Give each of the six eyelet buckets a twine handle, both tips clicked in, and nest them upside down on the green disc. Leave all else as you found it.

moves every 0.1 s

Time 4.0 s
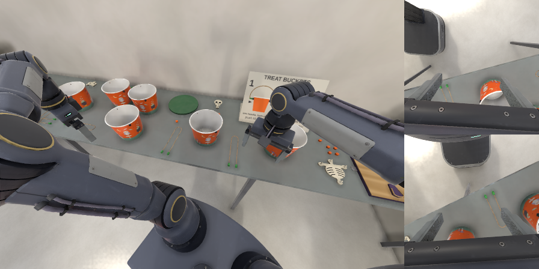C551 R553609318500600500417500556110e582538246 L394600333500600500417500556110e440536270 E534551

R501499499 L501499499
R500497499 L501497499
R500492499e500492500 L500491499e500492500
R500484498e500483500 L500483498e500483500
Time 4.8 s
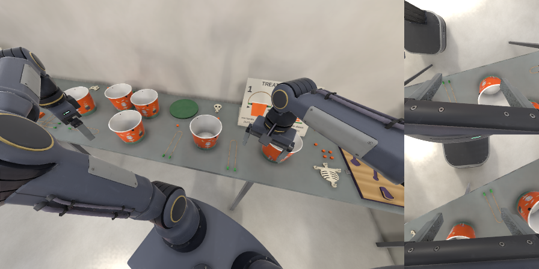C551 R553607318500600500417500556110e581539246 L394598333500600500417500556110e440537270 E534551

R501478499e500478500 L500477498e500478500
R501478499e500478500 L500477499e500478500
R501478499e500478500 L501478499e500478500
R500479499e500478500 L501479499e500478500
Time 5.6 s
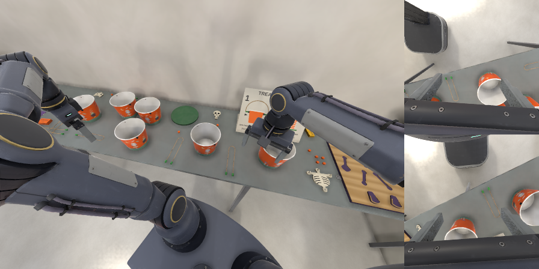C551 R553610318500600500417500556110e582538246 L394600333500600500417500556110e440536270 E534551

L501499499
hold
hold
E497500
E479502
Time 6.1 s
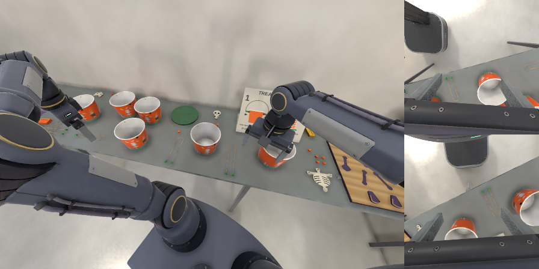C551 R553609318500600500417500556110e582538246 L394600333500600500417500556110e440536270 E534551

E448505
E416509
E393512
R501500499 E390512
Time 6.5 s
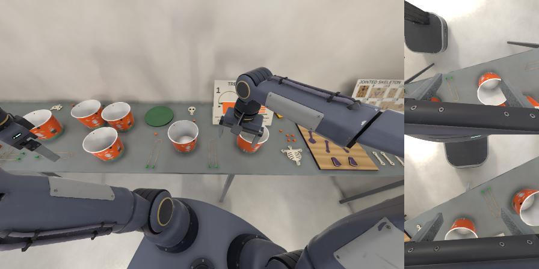C552 R527608329500600500405500532110e574537268 L370599300500600500405500532110e432536252 E519552

E409510
E442506
hold
hold
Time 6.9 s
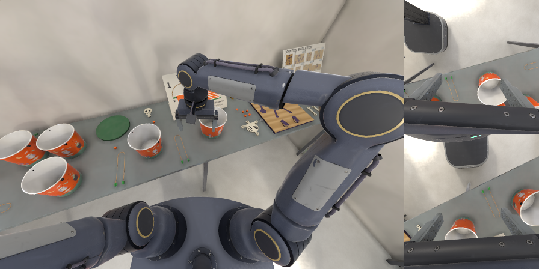C554 R496608333500600500400500501110e559536289 L355599257500600500400500501110e429535230 E501554

hold
hold
hold
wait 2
L501499504500501501500
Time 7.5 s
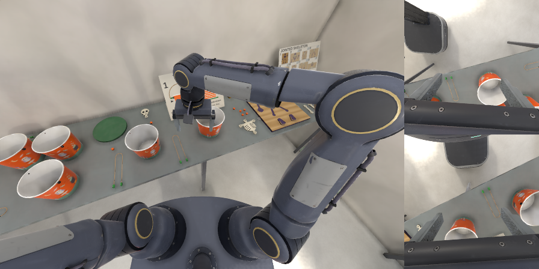C554 R495608333500600500400500500110e559536290 L355599256500600500400500500110e429535230 E500554

L502499514499505501500
L503500529498509502500
L505501545498514502500
L509503559498518503500e493496523
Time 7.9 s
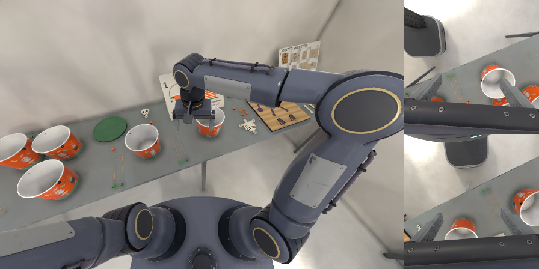C554 R495608333500600500400500500110e559536290 L356599269498600498401498515110e427534233 E500554

L516505571497522504500e493496528
L525509580497525504500e492497532
L536513588497529503500e491499534
L547518589498531502500e492499537
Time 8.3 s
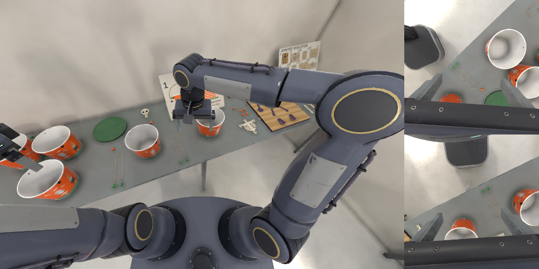C554 R495608333500600500400500500110e559536290 L367604303491599495414495550110e424533246 E500554

L560521588498533501500e494501539
L570525581499533500500e495502539
L581527573500534499500e496504539
L586528561500533498500e498505538
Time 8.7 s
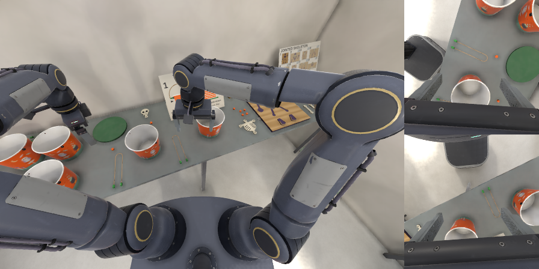C554 R495608333500600500400500500110e559536289 L396615335489599497446497584110e421534262 E500554

L589527549500532496500e500507537
L586525536500528495500e501507534
L580522524500525495500e501507530
L572518515501522495500e502507526
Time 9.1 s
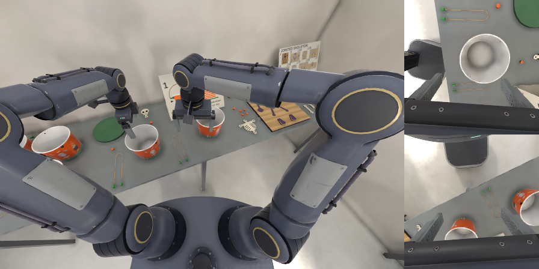C554 R495608332500600500400500500110e559536289 L430625349495600499482500598110e422537276 E500554

L560514508501518495500e502507520
L546510503500513495500e502505515
L530506500500509497500e501504511
L515502499
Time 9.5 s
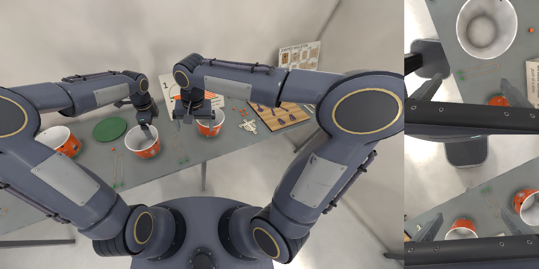C554 R494608332500600500400500500110e559536289 L447629351499600500499500600110e422539283 E500554

L504500499
L501499499500500499500
hold
hold
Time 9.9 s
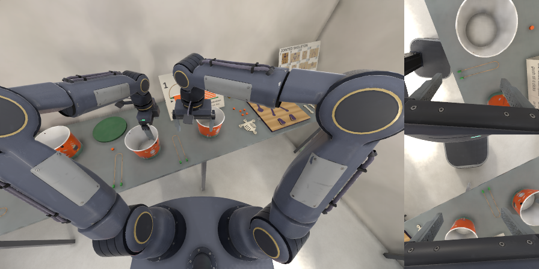C554 R495608332500600500400500500110e559536289 L447629351500600500499500600110e422539283 E500554

R521507502500494500460 L502504499500507500460
R542515505500488500460 L504508498500515500460
R555520507500484500460 L507511497500519500460
R555519507500484500500 L507510497501519500460
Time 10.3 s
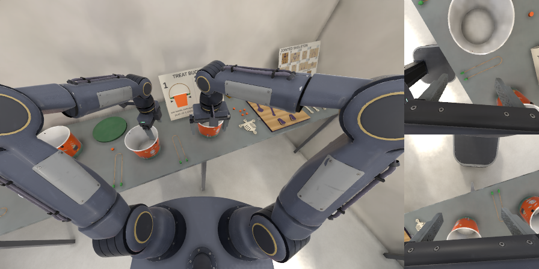C554 R511614335500600500402500483106e566536286 L449632350500600500520500598081e422540284 E500554

R553519507500484500500 L506510497501518500460
R552519507500485500460 L505510498500518500460
R553519507500484500460 L506510498500519500500
R553519507500484500464 L505510498500519500500
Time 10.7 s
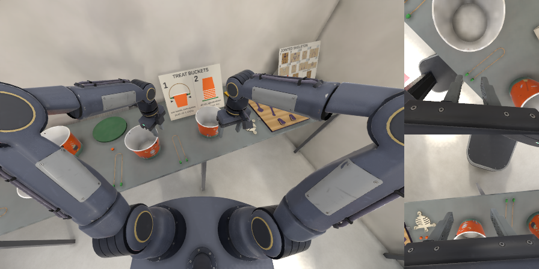C554 R532622338499600499408499461070e575536280 L451637350500600500545500590034e421541287 E500554

R554520507501484499500 L505510497500519500500
R553519507501485499500 L506510498500519500500
R552518507500485500500 L506510497500518500500
R553519507500484500500 L505510497500518500500
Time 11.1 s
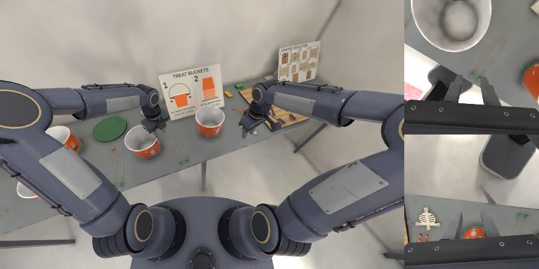C554 R554631342499600499418499442034e581537277 L453641349500600499566500575034e421543289 E500554

R552519507500484500500 L505510498500518500500
R552519507500484499500 L505510498501519500500
R551519507501484499500 L506510498501519500500
R553519507501484500500 L506510497500519500500
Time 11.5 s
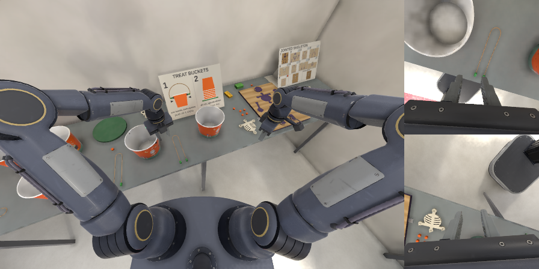C554 R575639345500600500434500425034e586539278 L455646349500600500584500554034e420545292 E500554

R553519507500484500500 L505510497500518500500
R553519507500484499500 L504510498500517500500
R552520507500484499500 L503506498500511500500
R549518506501485500500
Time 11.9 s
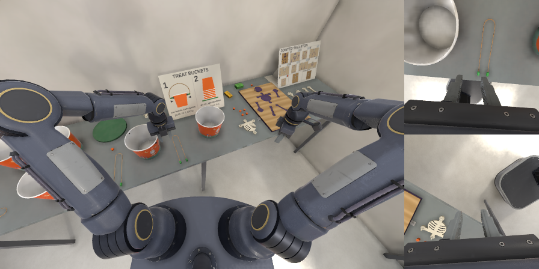C554 R597647348500600499452499412034e592544282 L457649348500600499593500537034e419547295 E500554

R531511503501491500500
R512503500
R500499500500499499500
hold
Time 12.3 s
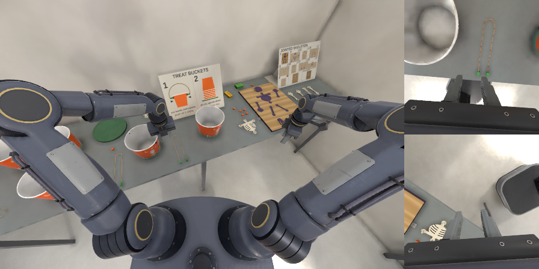C554 R602649349500600499457499410034e595547284 L457649348500600500593500537034e419546295 E500554

hold
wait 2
R499498498
R498498498 L499499498
hold
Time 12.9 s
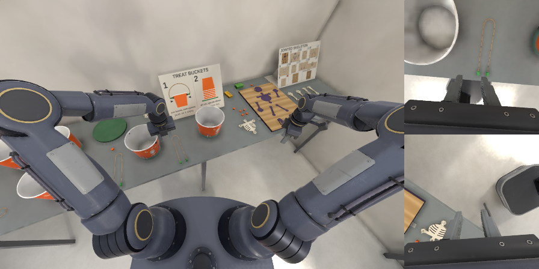C554 R602649349500600500457500410034e595547284 L457649348500600500593500537034e419546295 E500554

R499499499
hold
hold
B501502504
B505509516
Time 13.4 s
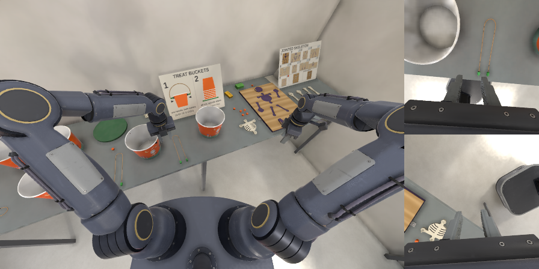C554 R602649349500600500457500410034e595547283 L456649348500600500593500537034e419546295 E500554

B511519533
B516529550
B519536562
B521539568
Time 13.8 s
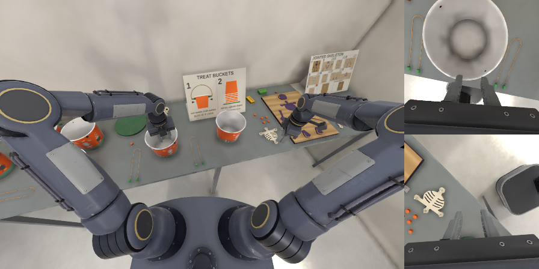C554 R601649349500600499457499410034e597547280 L456649348500600499593500537034e422546295 E500554

B521540570
B520538567
B517533557
B514524543
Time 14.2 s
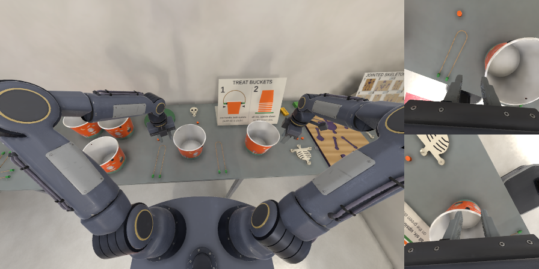C554 R602649348500600499457499410034e597547281 L457649347500600499593500537034e422546294 E500554

B508514526
hold
hold
hold
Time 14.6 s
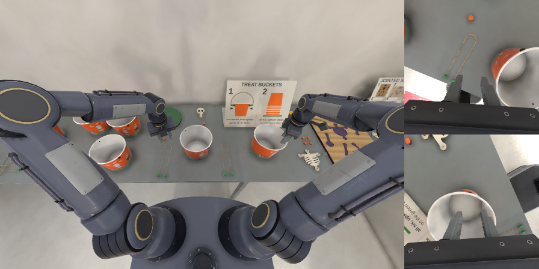C554 R602649348500600500457500410034e594547284 L457649348500600500593500537034e419546294 E500554

hold
hold
hold
hold
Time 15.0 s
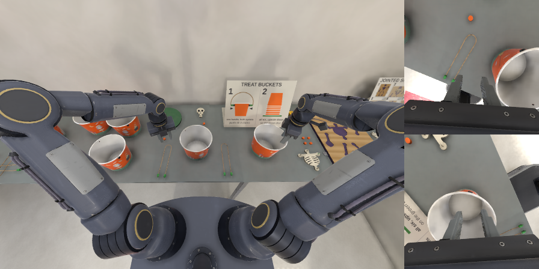C554 R602649349500600499457500410034e595547284 L457649348500600500593500537034e419546295 E500554

R500499499500492500491 L520500491500502500491
R499499499500484500500 L539501483500504500500
R499500499500480500500 L551502478500506500500
R499500499500481500500 L549502479500506500500
